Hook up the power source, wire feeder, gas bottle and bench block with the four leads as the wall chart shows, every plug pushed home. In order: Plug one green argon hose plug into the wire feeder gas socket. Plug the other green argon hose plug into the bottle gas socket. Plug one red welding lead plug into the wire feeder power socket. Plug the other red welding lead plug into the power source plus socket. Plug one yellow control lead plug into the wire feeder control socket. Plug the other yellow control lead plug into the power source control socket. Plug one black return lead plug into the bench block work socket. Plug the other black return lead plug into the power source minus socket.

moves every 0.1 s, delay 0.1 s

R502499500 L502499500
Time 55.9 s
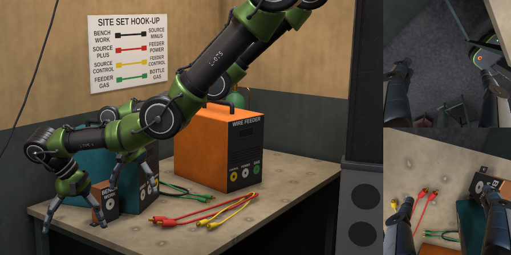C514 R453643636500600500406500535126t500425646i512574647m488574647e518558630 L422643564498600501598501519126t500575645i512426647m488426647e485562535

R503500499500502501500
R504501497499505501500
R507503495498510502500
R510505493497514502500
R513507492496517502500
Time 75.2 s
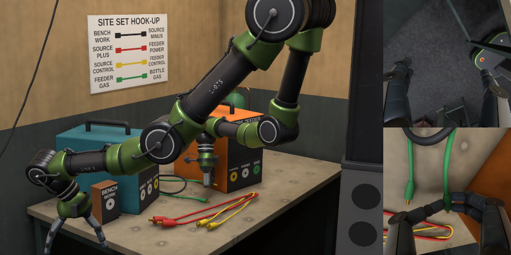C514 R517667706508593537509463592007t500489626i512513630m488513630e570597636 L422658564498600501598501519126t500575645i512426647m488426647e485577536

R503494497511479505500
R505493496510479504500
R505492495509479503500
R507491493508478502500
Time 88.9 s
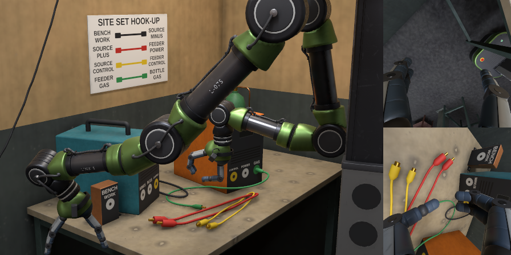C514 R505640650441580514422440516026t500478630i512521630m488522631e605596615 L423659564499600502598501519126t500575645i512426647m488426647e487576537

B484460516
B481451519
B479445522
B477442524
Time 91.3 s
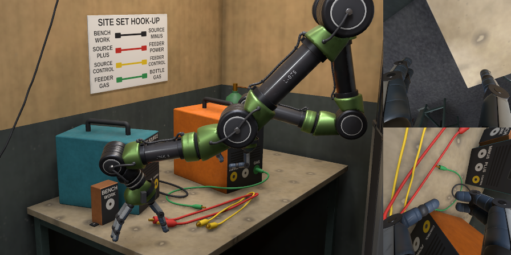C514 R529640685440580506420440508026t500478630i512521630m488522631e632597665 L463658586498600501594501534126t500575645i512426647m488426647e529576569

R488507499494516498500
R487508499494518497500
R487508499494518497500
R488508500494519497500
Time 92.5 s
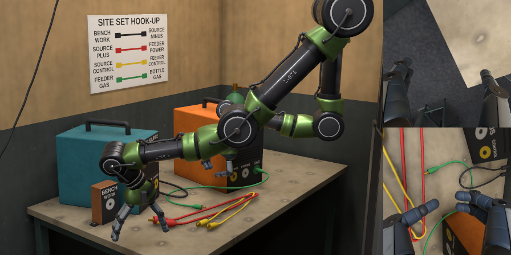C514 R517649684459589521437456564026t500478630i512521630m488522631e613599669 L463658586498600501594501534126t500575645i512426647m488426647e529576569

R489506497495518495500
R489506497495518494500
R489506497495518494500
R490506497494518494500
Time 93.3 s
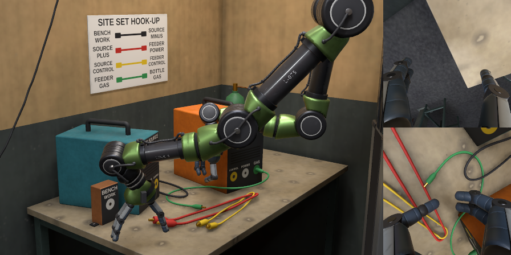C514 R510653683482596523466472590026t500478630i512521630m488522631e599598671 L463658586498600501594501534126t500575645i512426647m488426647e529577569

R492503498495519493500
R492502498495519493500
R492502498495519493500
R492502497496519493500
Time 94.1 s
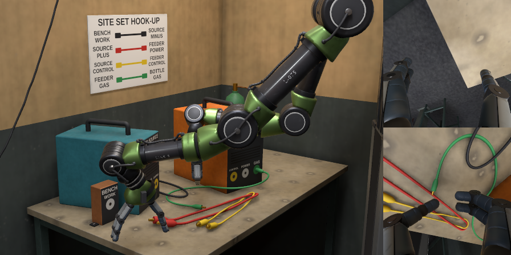C514 R505655681507599515505485599026t500478630i512521630m488522631e586595674 L463658586498600501594501534126t500575645i512426647m488426647e530577569

R493502497495519493500
R494503496495518493500
R494505496495518493500
R495507495496517493500
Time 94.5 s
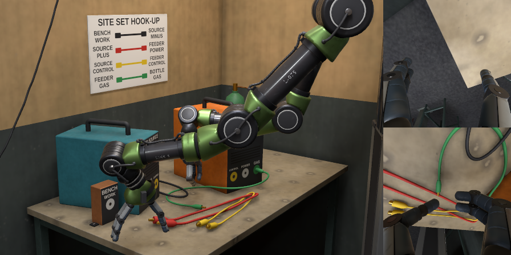C514 R503657680519598506525489596026t500478630i512521630m488522631e581594676 L463658586498600501594501534126t500575645i512426647m488426647e530577569

R496510496496515494500
R497512497497512495500
R499513498498508496500
R500513499
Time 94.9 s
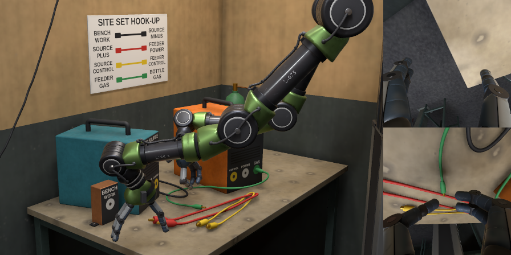C514 R501660679526597498540491591026t500478630i512521630m488522631e577592677 L463658586498600501594501534126t500575645i512426647m488426647e530577569

R501509499
R501504500500501500500
hold
hold
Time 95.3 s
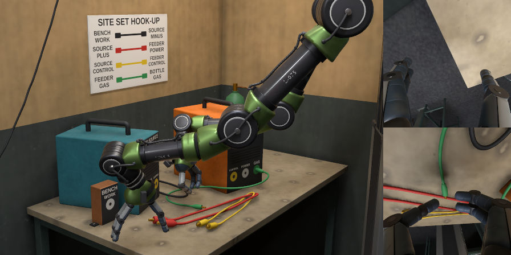C514 R501663678528596497542490590026t500478630i512521630m488522631e576592677 L463658586498600501594501534126t500575645i512426647m488426647e530577569

hold
hold
R495509501500498500500
R490518502499497499500
R489525503499496499500
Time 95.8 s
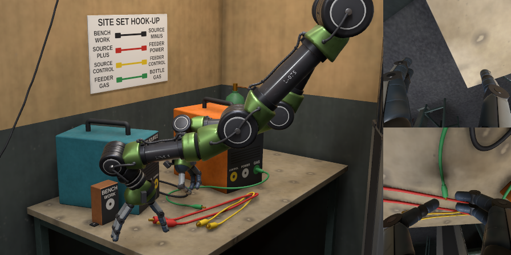C514 R500666679528596497541490591026t500478630i512521630m488522631e574590678 L463658586498600501594501534126t500575645i512426647m488426647e530577569

R492526502499497499500
R497525501
R501523500
R507516497
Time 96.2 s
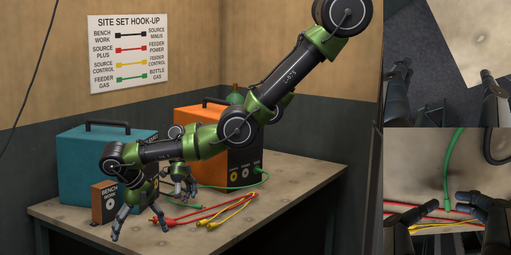C514 R497675679529596497539491592026t500478630i512521630m488522631e566587679 L463658586498600501594501534126t500575645i512426647m488426647e530577569

R512509495
R515504493
R517501493
R516500493
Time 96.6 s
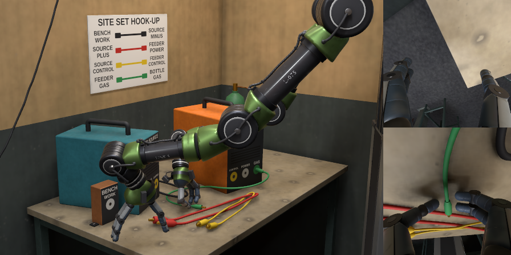C514 R501677677529596497539491592026t500478630i512521630m488522631e571589678 L463658586498600501594501534126t500575645i512426647m488426647e530577569

R515500494
R511500496
hold
hold
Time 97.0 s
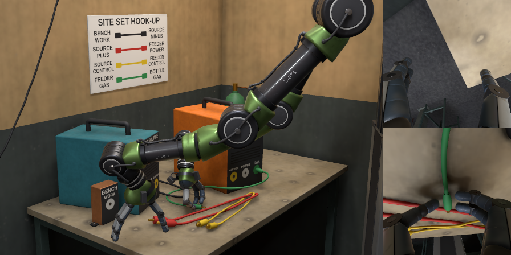C514 R505677676529596497539491592026t500478630i512521630m488522631e575591677 L463658586498600501594501534126t500575645i512426647m488426647e530577569

hold
hold
R501502500t500501499i500499500m500499499
R500504500t500505498i500497499m500496499
Rt500505500i500495500m500495500
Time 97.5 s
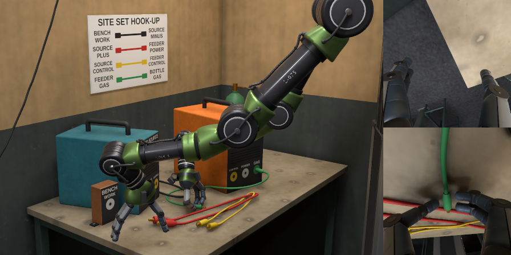C514 R505678676529596497539491592024t500479629i512521630m488521630e575591677 L463658586498600501594501534126t500575645i512426647m488426647e530577569

hold
Rt500503502i500496501m500496501
Rt500504501i500496500m500495500
Rt500504501i500495500m500495500
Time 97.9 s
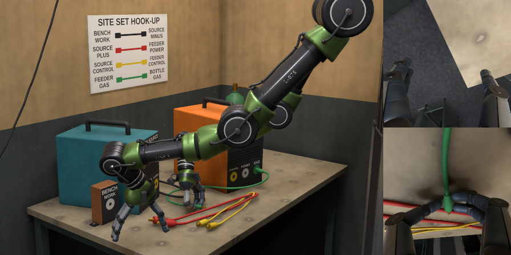C514 R505678676529596497539491592014t500484629i512516631m488515631e574591677 L463658586498600501594501534126t500575645i512426647m488426647e530577569

Rt500505500i500495500m500495500
Rt500501500i500499500m500499500
Rt500508495i500494497m500494496
Rt500515489i500489493m500488492
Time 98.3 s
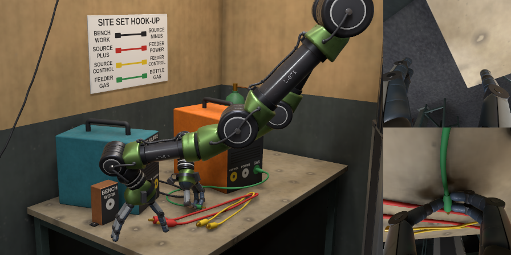C514 R505678676529596497539491592010t500486629i512514631m488513631e574591677 L463658586498600501594501534126t500575645i512426647m488426647e530577569

Rt500518486i500486491m500485491
R501498500t500513491i500489494m500488493
R501495500t500511493i500490495m500489494
R501491500t500511494
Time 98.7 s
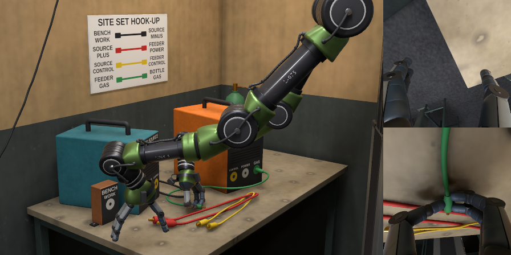C514 R505678676529596497539491592007t500489627i512513630m488513630e575591677 L463658586498600501594501534126t500575645i512426647m488426647e530577569

R501487500
R502482500
R501477500
R501475500
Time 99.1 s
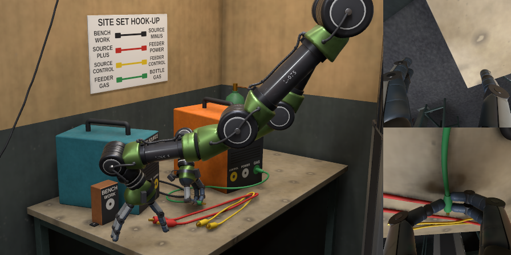C514 R505673676529596497539491592007t500489627i512513630m488513630e577592676 L463658586498600501594501534126t500575645i512426647m488426647e530577569

R501476500
R501481500
R501487500
hold
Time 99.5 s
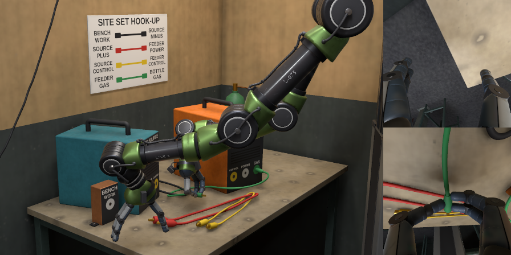C514 R505666676529596497539491592007t500489627i512513630m488513630e579593676 L463658586498600501594501534126t500575645i512426647m488426647e530577569

R501496500
hold
hold
hold
R501498500 L499497499500500502500
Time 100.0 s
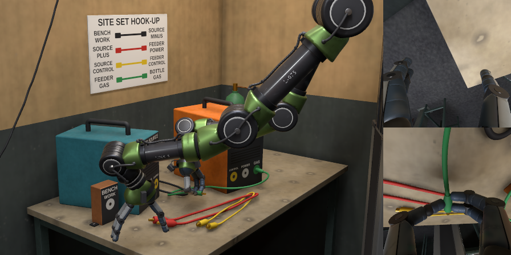C514 R505666676529596497539491592007t500489627i512513630m488513630e579593676 L463658586498600501594501534126t500575645i512426647m488426647e530577569

R501497500500499500500 L496494497500499505500
R501495500501498501500 L493490495501498508500
R502494501502496503500 L491487493501497510500
R504494501503494505500 L491484492501497511500
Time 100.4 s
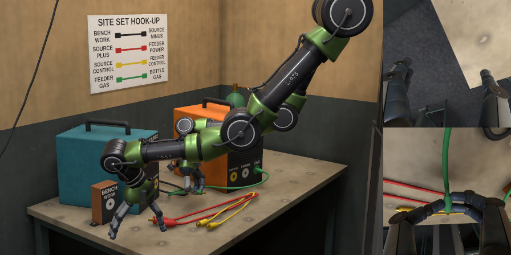C514 R505665676528596499537490592007t500489627i512513630m488513630e579593676 L460656585491600502593508536126t500575645i512426647m488426647e533580568

R505494502503491507500 L492483491501497512500
R507495502504489508500 L494483491501497511500
R507494503505488509500 L496484492501497510500
R508495503505487510500 L498485493501498509500
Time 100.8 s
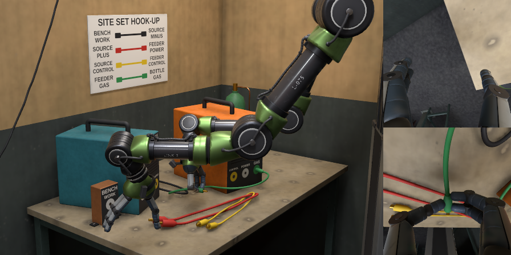C514 R507663677520598506527489596007t500489627i512514630m488513630e585595674 L457650582478598502590519539126t500575645i512426647m488426647e539584566

R508495503506486510500 L500486493500498509500
R510495503506486510500 L501486493500498508500
R510494503506485511500 L503487493500498507500
R510493503506485511500 L504487493501498507500
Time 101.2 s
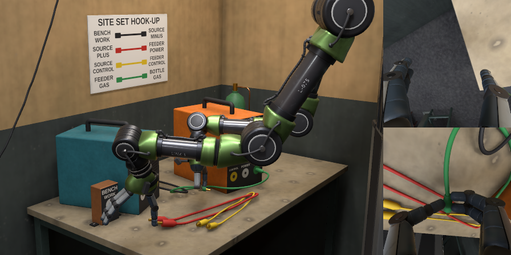C514 R509661678506599514513485598007t500489627i512514630m488513630e593597672 L457646580469595502587527542126t500575645i512426647m488426647e545588564

R511492503507485511500 L505488493501498506500
R512492502507484511500 L505489493500498506500
R512491502507484510500 L505490494500498505500
R512491501507484510500 L506491494500498505500
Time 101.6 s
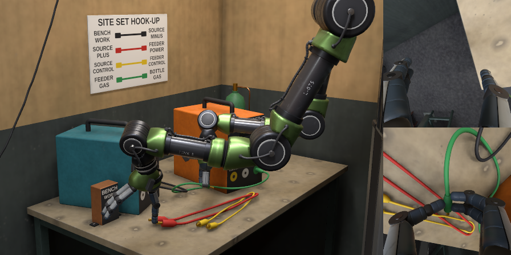C514 R512659679490597522497478598007t500489627i512514630m488513630e602599671 L458642577463593502584533544126t500575645i512426647m488426647e550590563

R513490501507484510500 L506491495500499504500
R514489501507483510500 L507492495500499504500
R514488501507483510500 L508493495500499504500
R515487500508483510500 L508493494500498504500
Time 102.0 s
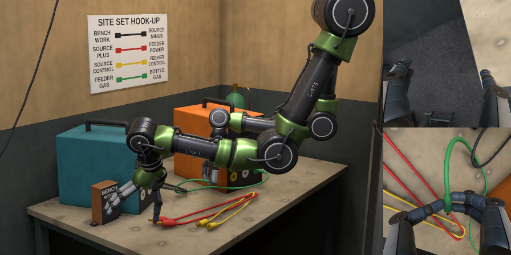C514 R516655680475593526482469593007t500489627i512514630m488513630e612599669 L460640576458591501581537545126t500575645i512426647m488426647e555592563

R515487500508483510500 L508494494501498503500
R516486499508483510500 L508494495501498503500
R516486499508483509500 L509494495
R517486498508483509500 L509495495500499502500
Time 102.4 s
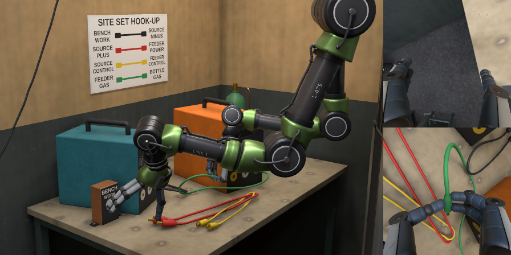C514 R520651680459587528469458585007t500489627i512514631m488513630e623598667 L462638574455589501579539547126t500575645i512426647m488426647e559594562

R518486498509482509500 L509495495500499502500
R518485498509482509500 L509497496500499502500
R519485498509483508500 L510498496500498502500
R519485498509483507500 L510498496
